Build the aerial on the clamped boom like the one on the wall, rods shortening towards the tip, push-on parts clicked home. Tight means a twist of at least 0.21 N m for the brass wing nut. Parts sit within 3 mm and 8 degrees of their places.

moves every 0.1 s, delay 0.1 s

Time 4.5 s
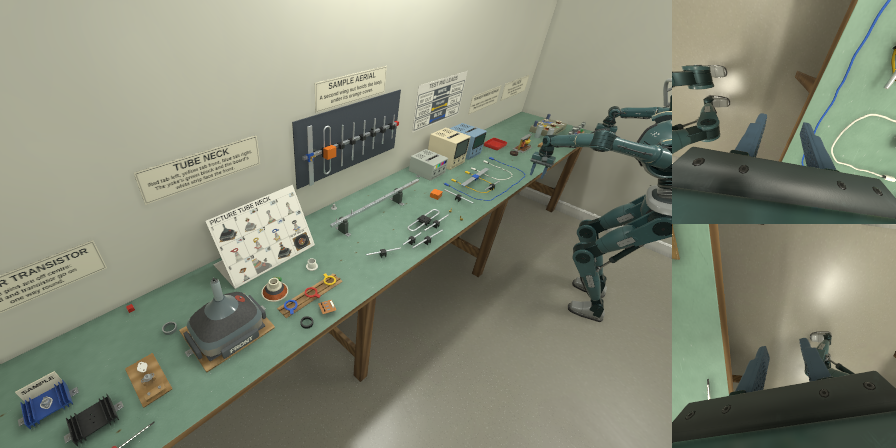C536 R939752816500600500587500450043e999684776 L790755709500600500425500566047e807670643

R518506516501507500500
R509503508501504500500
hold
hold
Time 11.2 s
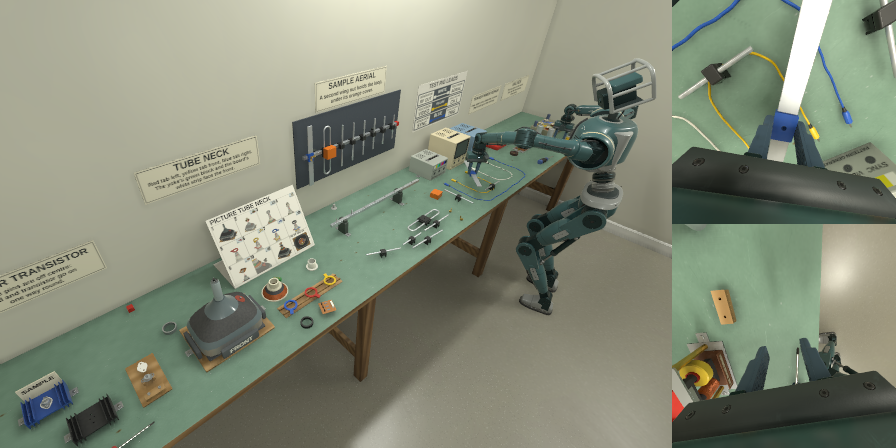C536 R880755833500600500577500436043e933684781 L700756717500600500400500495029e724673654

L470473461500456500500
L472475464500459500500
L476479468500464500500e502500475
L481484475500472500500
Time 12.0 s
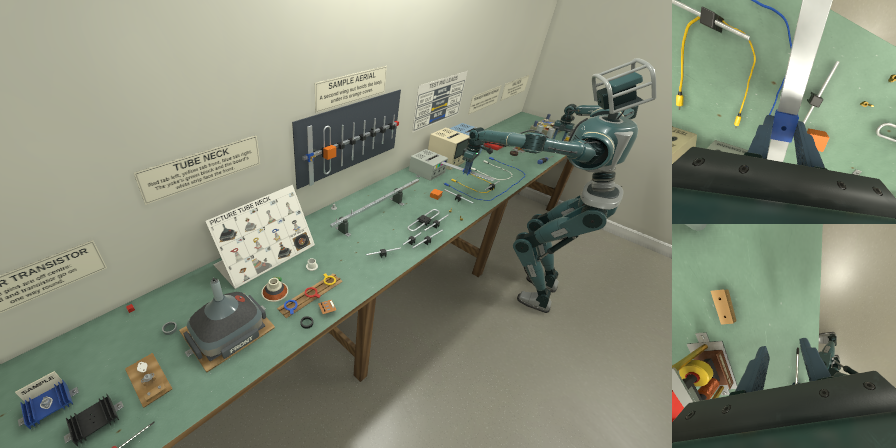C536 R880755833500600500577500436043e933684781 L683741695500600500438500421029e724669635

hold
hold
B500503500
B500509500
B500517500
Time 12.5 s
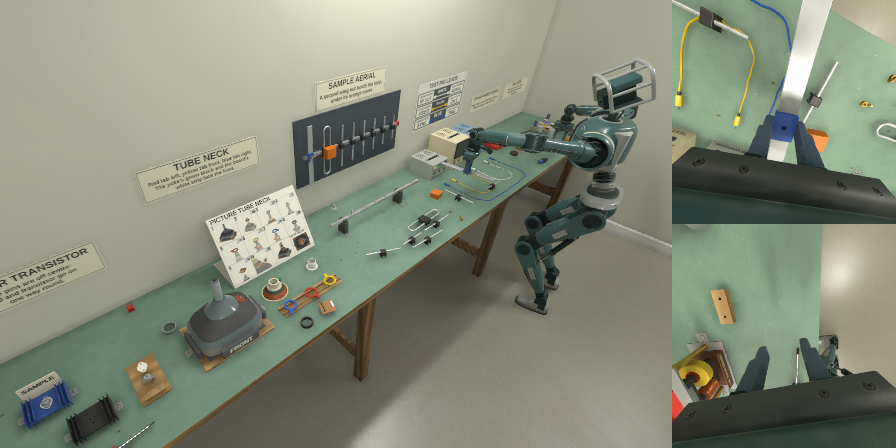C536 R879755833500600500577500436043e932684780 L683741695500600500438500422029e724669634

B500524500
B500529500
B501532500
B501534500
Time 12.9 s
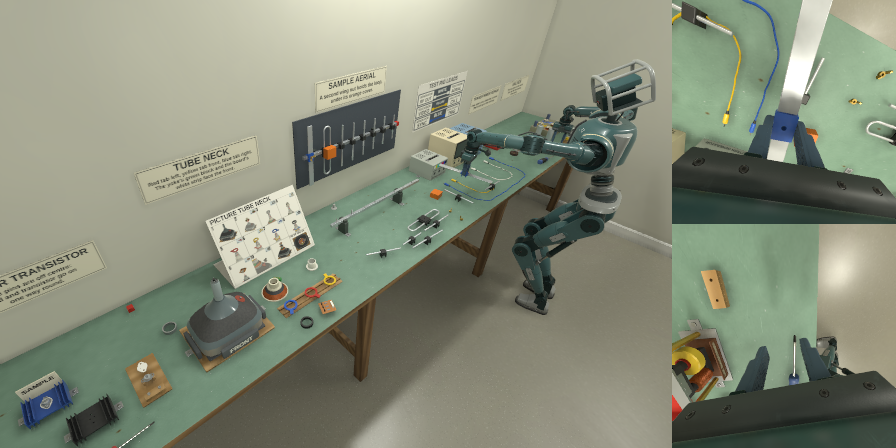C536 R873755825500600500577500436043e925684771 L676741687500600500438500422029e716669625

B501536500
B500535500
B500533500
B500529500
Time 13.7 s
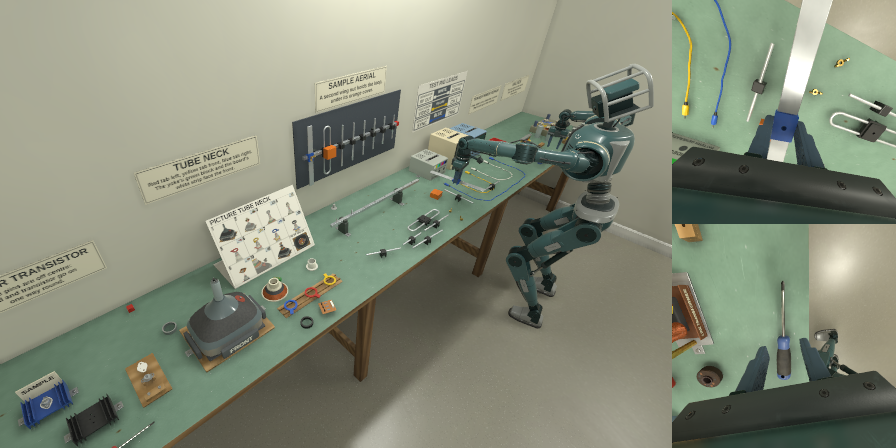C536 R858755806500600500577500436043e911684755 L661741668500600500438500422029e703669608

B500502499
B501502499
B502505499
B502507499
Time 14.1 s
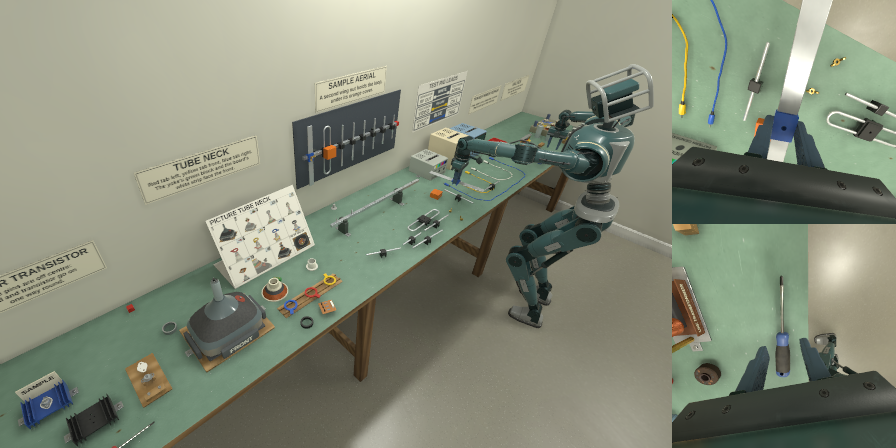C536 R857755805500600500577500436043e910684753 L661741667500600500438500422029e702669607

B503510499
B503512499
B504514498
B504515498
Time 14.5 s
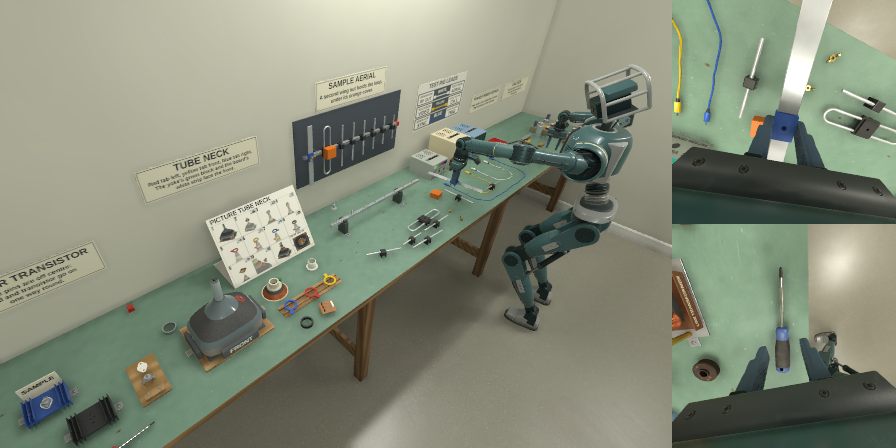C536 R854755803500600500577500436043e907684751 L657741666500600500438500422029e698669605

B505518498
B506520498
B506521497
B507523497
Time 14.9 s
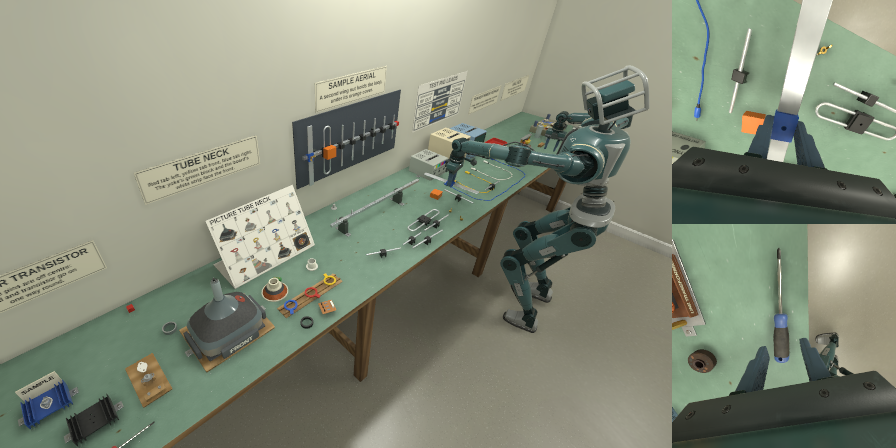C536 R849755798500600500577500436043e902684746 L651741662500600500437500422029e692669601

B507525497
B508527496
B508528496
B508530496
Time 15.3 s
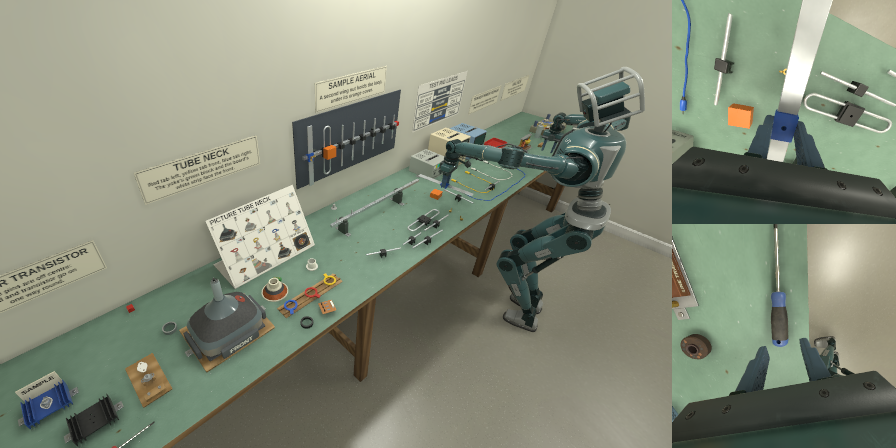C536 R841755792500600500576500435043e894684739 L643741657500600500436500423029e683669596

B509531496
B509532496
B510534496
B510536495
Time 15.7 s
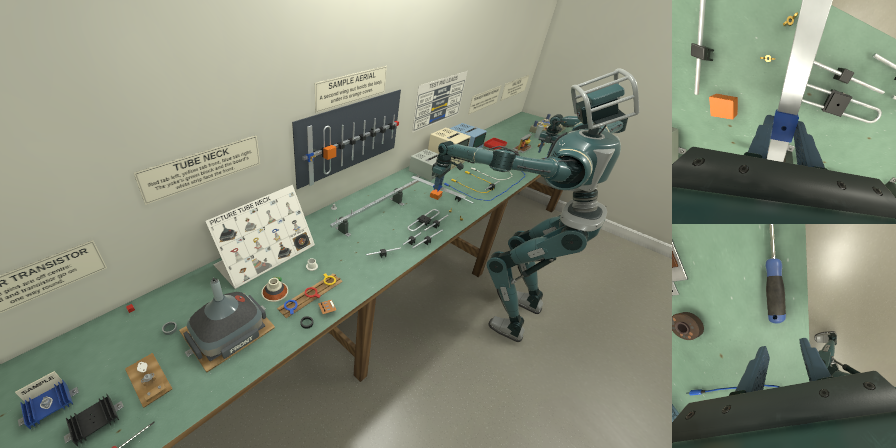C536 R831755783500600500575500434043e881684728 L630741651500600500435500424029e668669588

B510537495
B511538495
B511538495
B511539495
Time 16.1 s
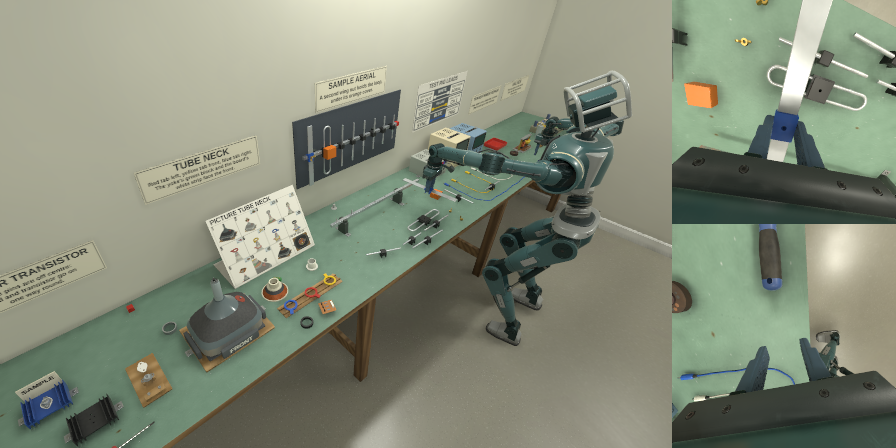C536 R821755774500600500574500433043e872684720 L619741645500600500434500424029e657669583

B511540495
B512541495
B512541495
B512542495
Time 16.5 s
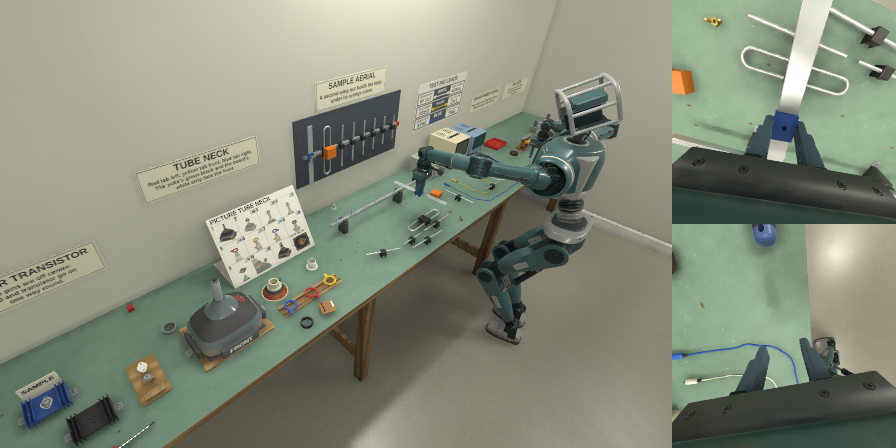C536 R809755764500600500573500432043e859684709 L605741638500600500433500425029e642669575

B512541494
B512542494
B512542494
B512542495
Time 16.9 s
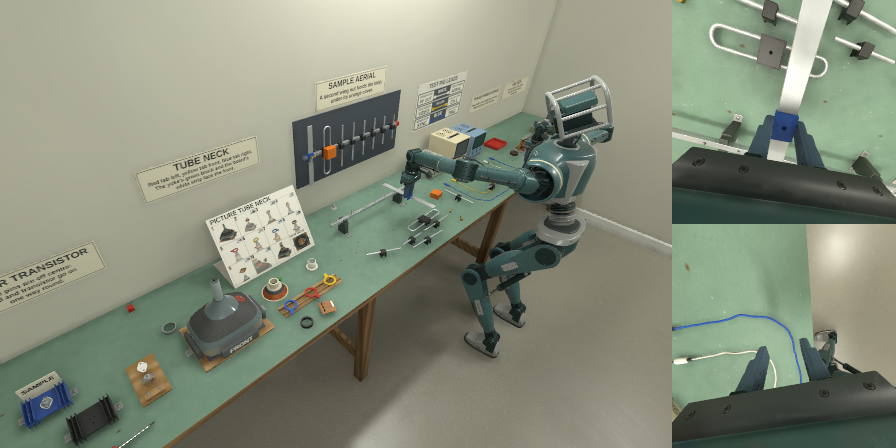C536 R794755752500600500572500431043e842684695 L588741630500600500432500427029e622669566

B512543495
B512542495
B512542494
B512541494
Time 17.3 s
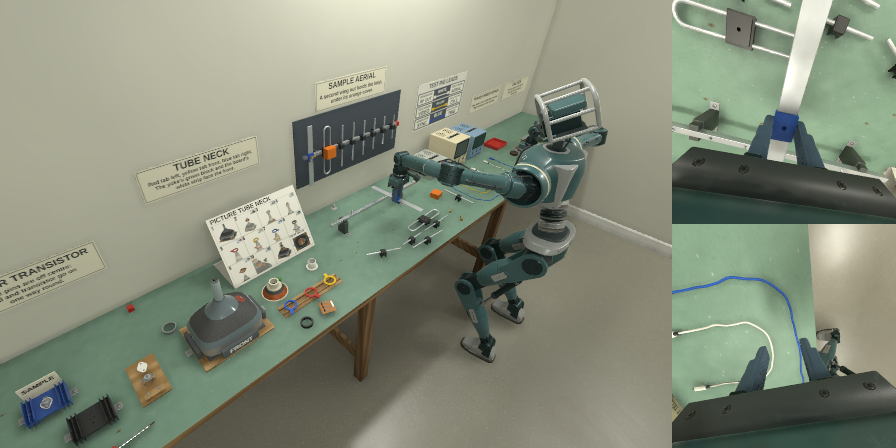C536 R782755743500600500571500430043e831684687 L574741624500600500431500428029e610669560

B512541495
B512540495
B511539495
B511538495
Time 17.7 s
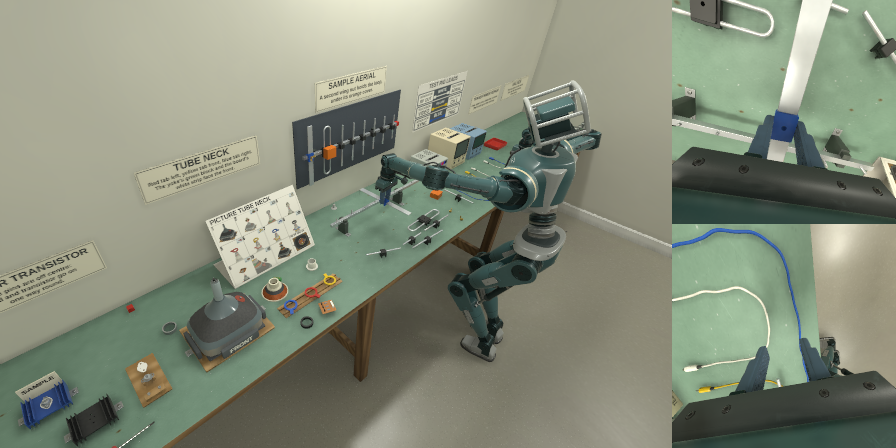C536 R768755732500600500570500428043e813684674 L557741617500600500430500429029e590669551

B511538495
B510537495
B510535496
B510534496
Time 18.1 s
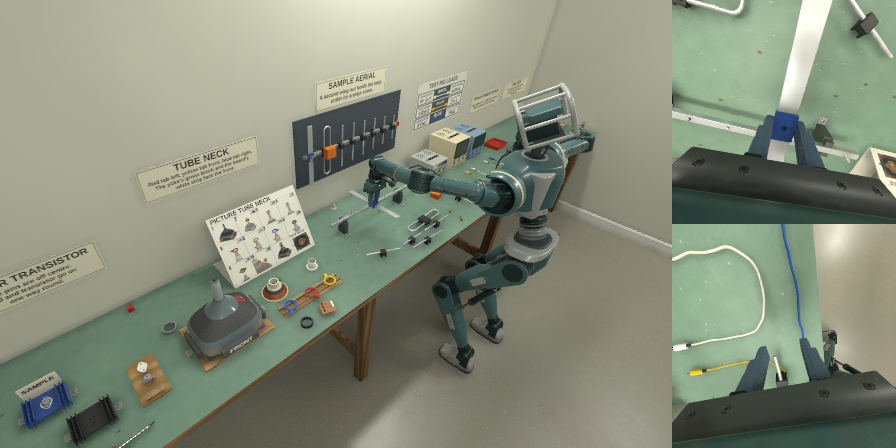C536 R757755725500600500569500427043e804684667 L545741612500600500429500430029e579669547

B509532496
B509531496
B508530496
B508528496
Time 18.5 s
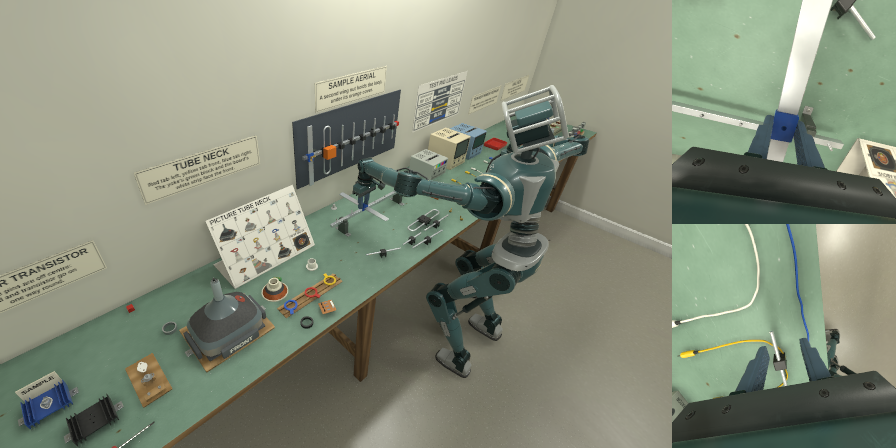C536 R745755716500600500568500427043e789684657 L532741606500600500428500431029e563669540

B507527496
B507525497
B507524497
B506521497
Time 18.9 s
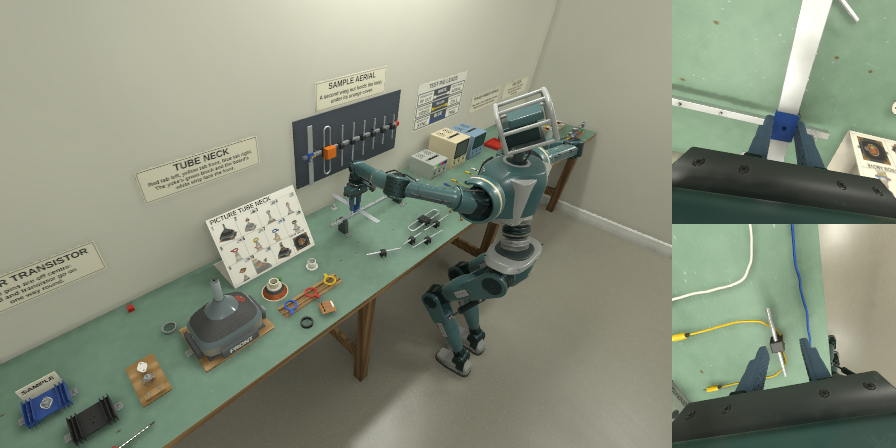C536 R736755710500600500567500426043e781684651 L522741602500600500427500431029e553669536

B506520497
B505517498
B504515498
B504513499
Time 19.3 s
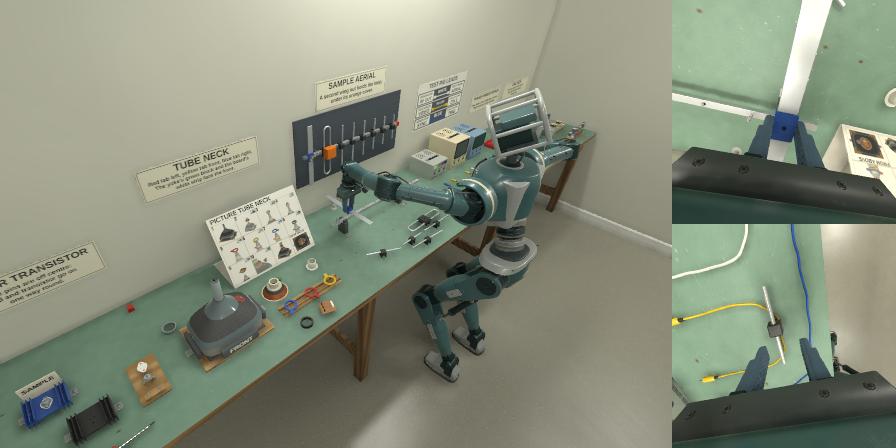C536 R731755707500600500567500425043e776684647 L516741600500600500427500432029e547669534

B503512499
B503510499
B502507499
B501505499
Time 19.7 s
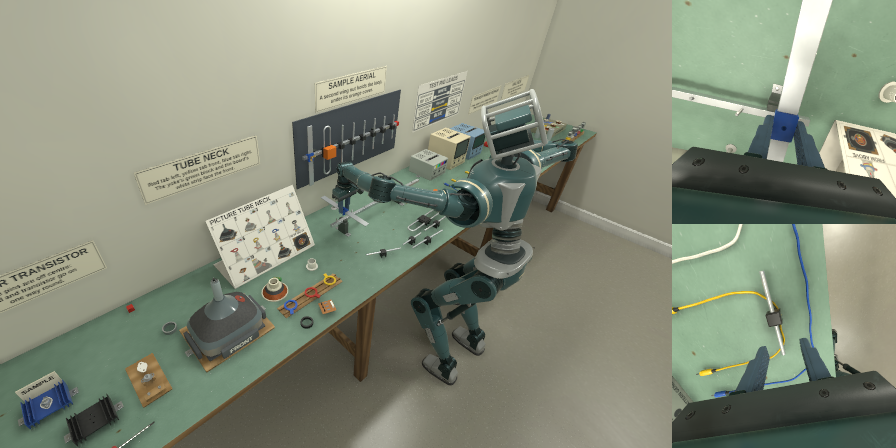C536 R726755704500600500566500425043e771684645 L511741598500600500427500432029e543669532

hold
hold
hold
hold
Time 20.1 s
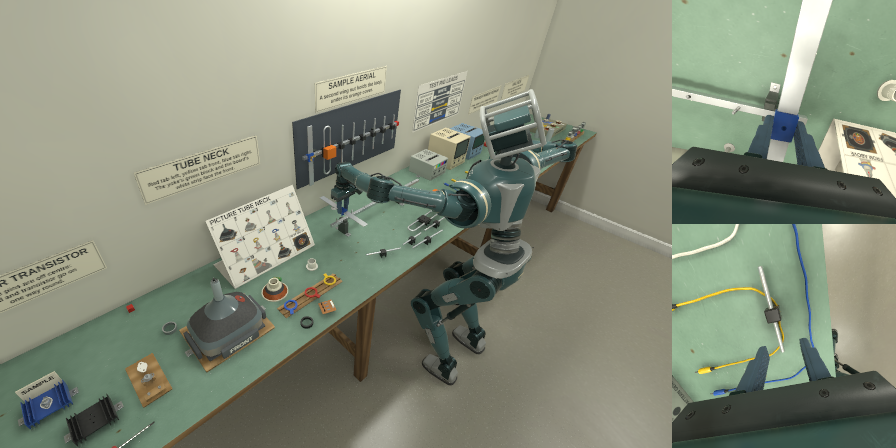C536 R726755703500600500566500425043e770684644 L510741598500600500426500432029e541669532

hold
R503507503 L494503498
R506515506 L488506496
R509521508500501499500 L483510495500501500500
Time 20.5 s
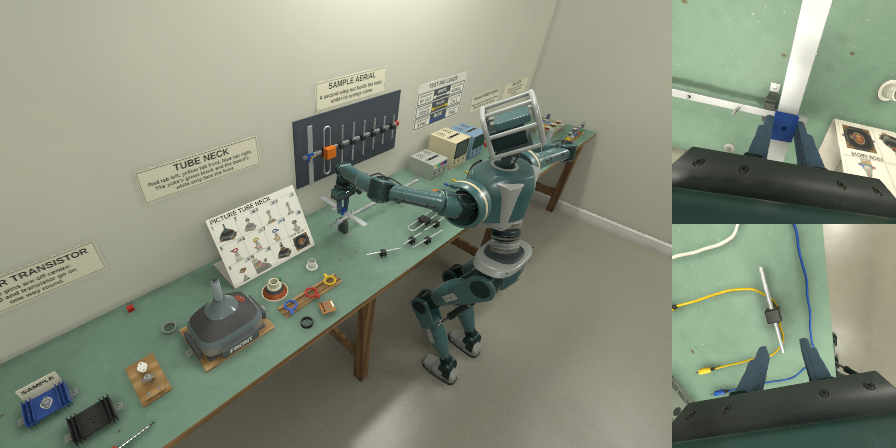C536 R727757704500600500566500425043e770684645 L509742597500600500427500432029e541670532

R509523509 L482513495
R507521507 L487513496
R504516504 L494512498
R501508501
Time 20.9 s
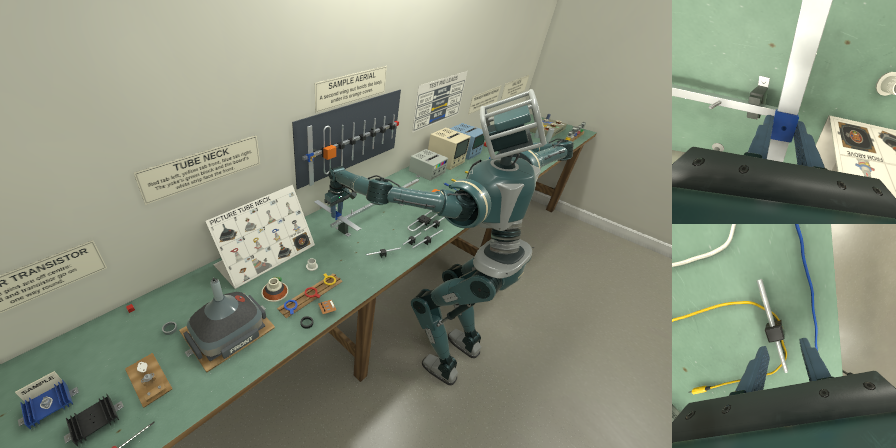C536 R730765707500600500566500424043e768684648 L503747595500600500426500433029e541673533

L500502500
R500500500
hold
hold
hold
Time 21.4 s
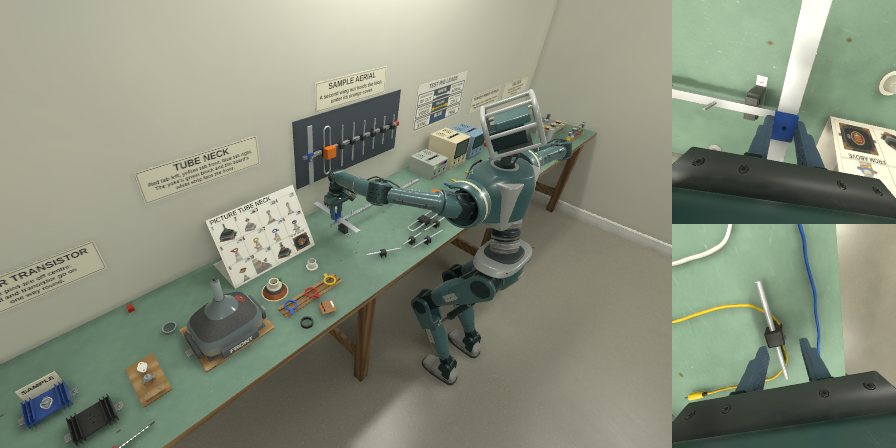C536 R730767707500600500566500424043e768684648 L503748595500600500426500433029e541674533

hold
L501500501
L501501503
L502502505499501500500
L502502506
L502501506
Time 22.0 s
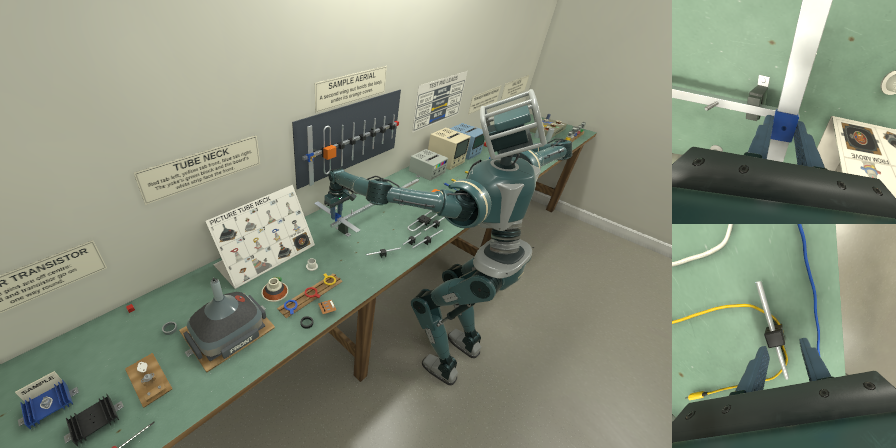C536 R730767707500600500565500424043e768684648 L503749597500600500425500434029e541674535

L502501505
L502502504
L501504502
L500506501
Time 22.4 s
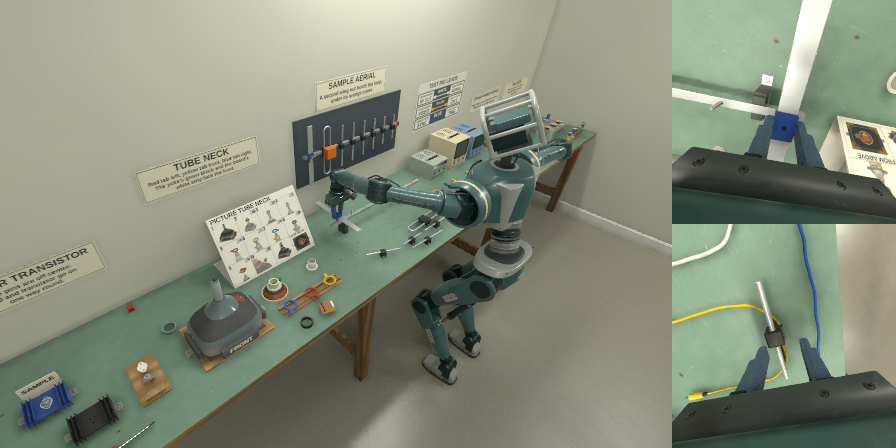C536 R730767707500600500565500424043e768684648 L504750599500600499425499434029e541674537

L500506500
L500505500
L500505500
L499506500
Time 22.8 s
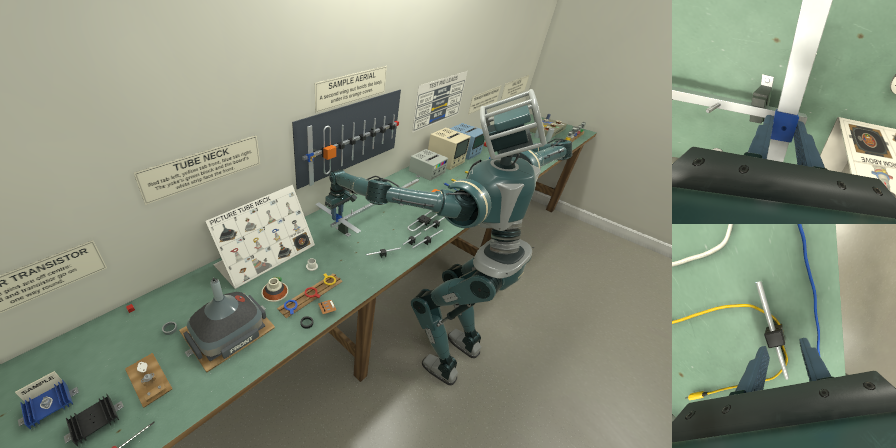C536 R730767707500600500565500424043e768684648 L504752599500600499425499433029e541676537

L500506500499500500500
L500506500
L500506500
L500506500
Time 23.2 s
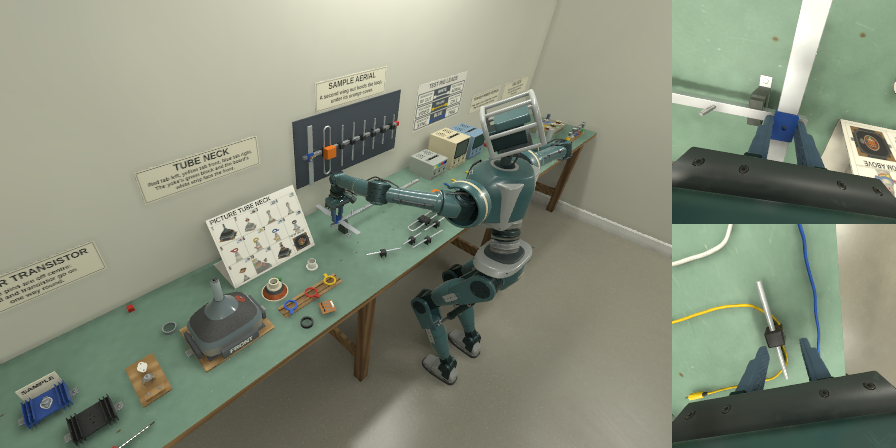C536 R730767707500600500565500424043e768684648 L504754599500600499425499434029e541676538

L500505500
L500505500
L500505500
L500506500
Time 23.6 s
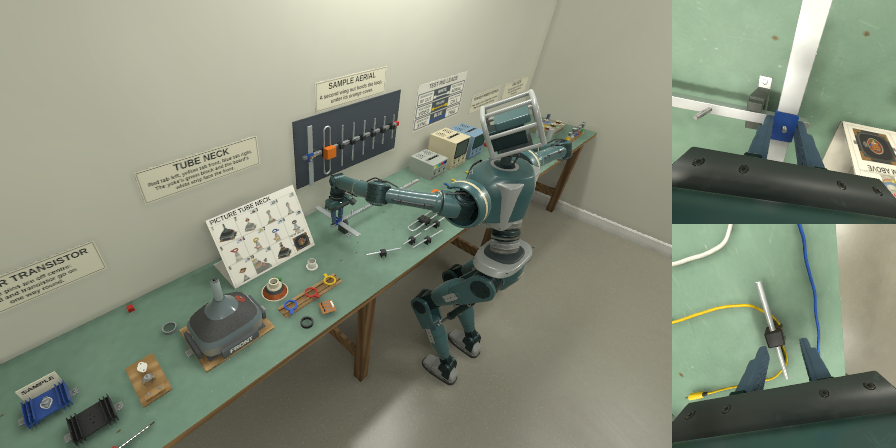C536 R730767707500600500565500424043e768684648 L504757599500600499425499434029e541678539

L500506500
L500506500
L500509500
L500511500
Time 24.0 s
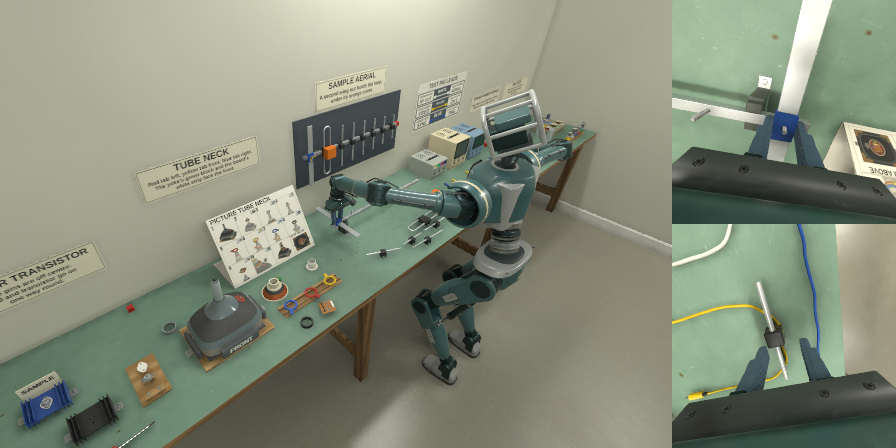C536 R730767707500600500566500424043e768684648 L504758599500600499425499433029e541678539

L499501500
L500501500
hold
hold
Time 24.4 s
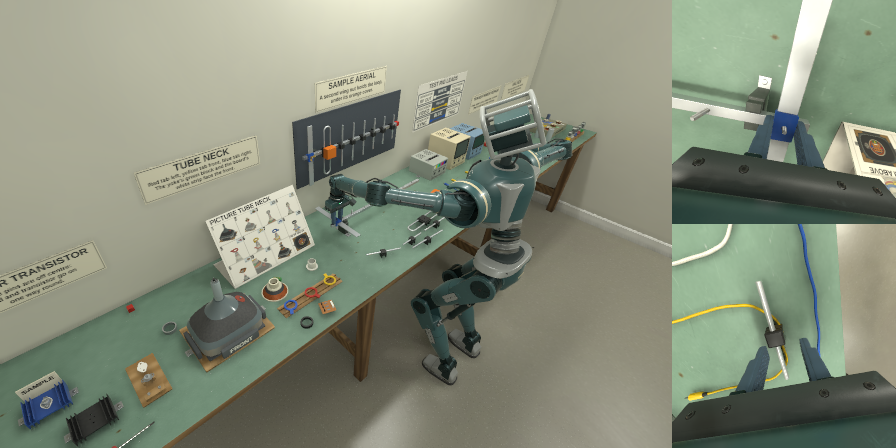C536 R730767707500600500566500424043e768684648 L504758599500600499425499433029e541678539

hold
hold
L500501500500500500515
L501501500
hold
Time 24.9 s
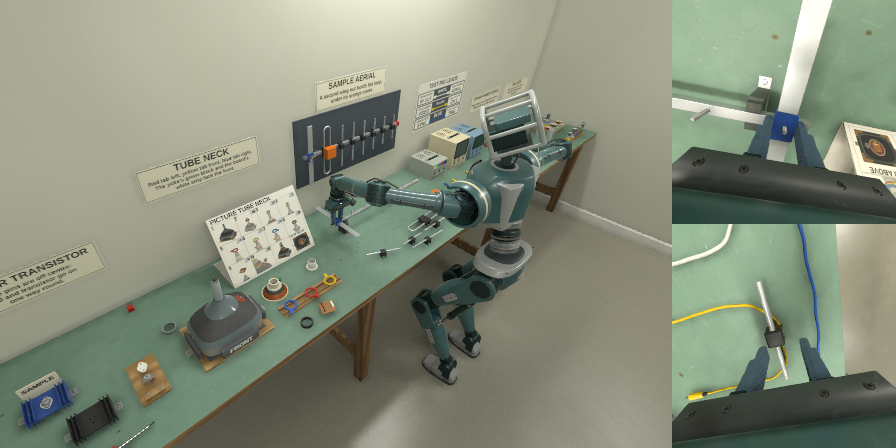C536 R730767707500600500565500424043e768684648 L504758599500600499425499433034e541678539

hold
R500500501 L500500500
R501498504 L501491499501501499500
R502495508 L504480498501504499500
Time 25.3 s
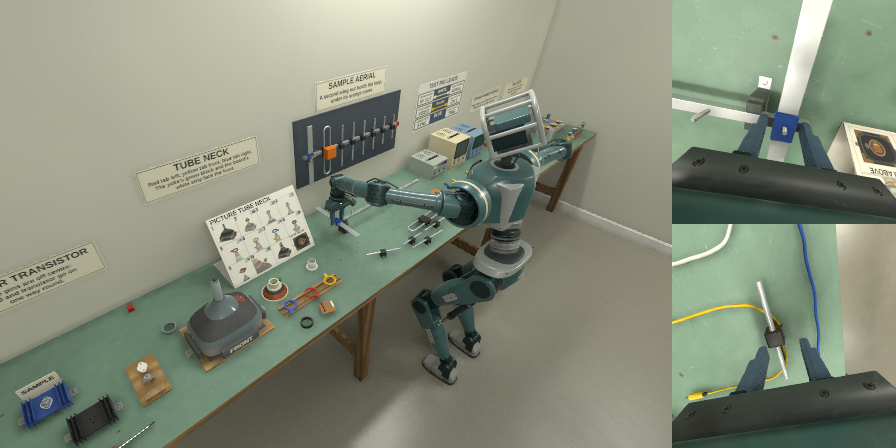C536 R730767707500600500565500424043e768684648 L504758599500600499425499433044e541678539

R503498508 L515478490501516500500
R502504506 L528485480500531500500
R501505503 L537494472500541500500
L542500470500546500500
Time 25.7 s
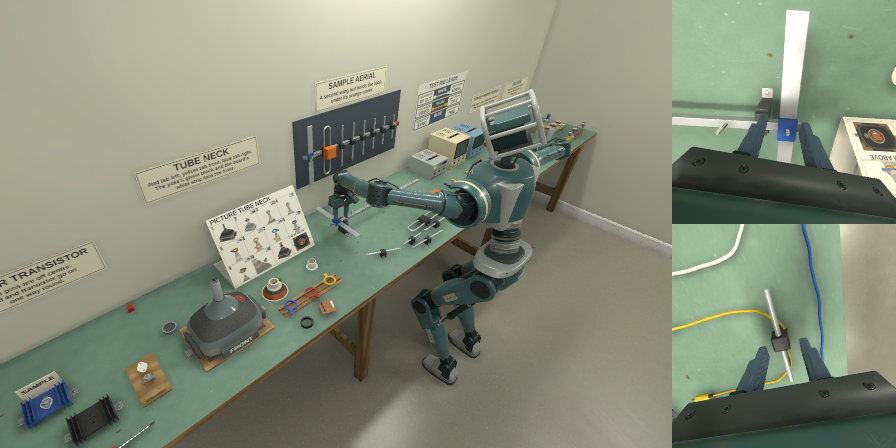C536 R731766710500600500566500424043e767684649 L510750595500600500412500452044e541674530

L544504469499548500500e505501460
L545505469499549500500e507501462
L545506469500549500500e509504462
L545508469500549500500
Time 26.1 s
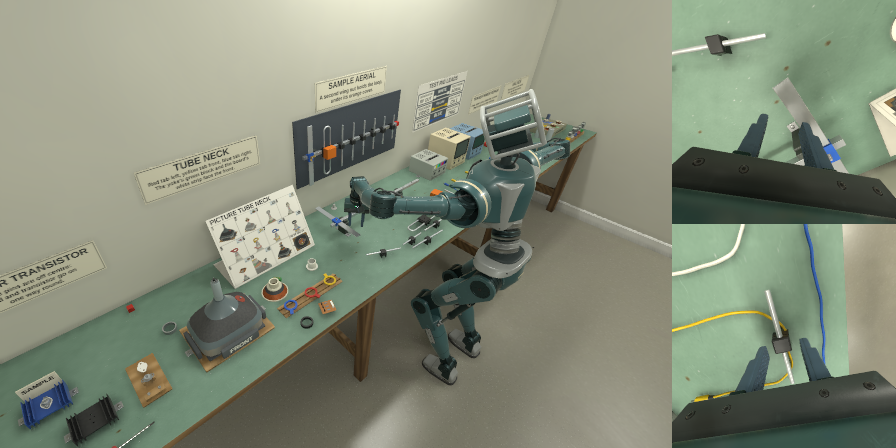C536 R731767710500600500566500424043e767684650 L528751582500600500402500518044e543674512

L543513470500547500500e510518467
L542519470499546500500
L538525472499542500500
L533527478500536499500
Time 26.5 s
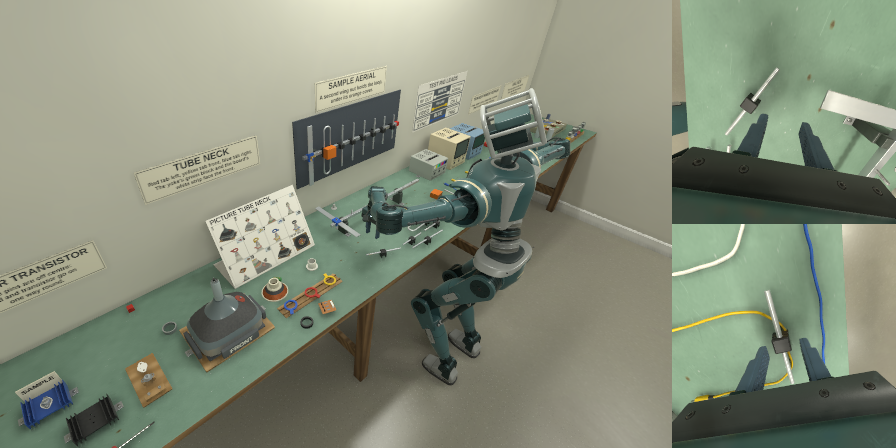C536 R731767710500600500565500424043e767683650 L546756569499600500436499577044e547680497

L524525485500525499500
L514520491499515500500
L506511496499507500500
L501504499
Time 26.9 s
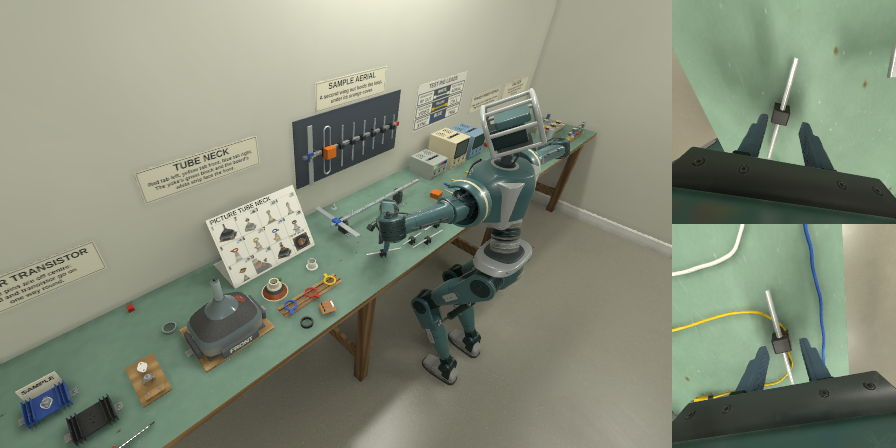C536 R731767710500600500565500424043e766683650 L557766562500600500471500596044e549684493

hold
hold
R499507501499500501500
R499514502499499501500
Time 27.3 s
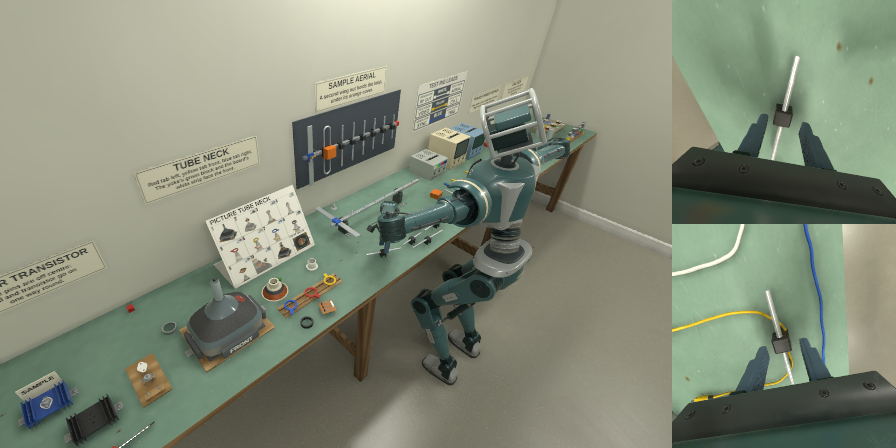C536 R731767710500600500565500424043e766683651 L557767562500600500472500596044e549684493

R499516502e496505506
R500514501
R500508500
hold
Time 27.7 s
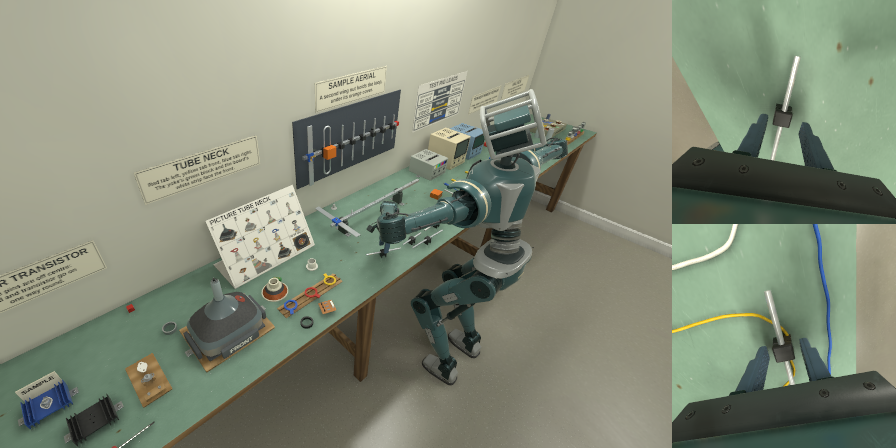C536 R730773711499600499566500425043e765685652 L557767562500600500472500596044e549685493

hold
R500500500500500500472
hold
hold
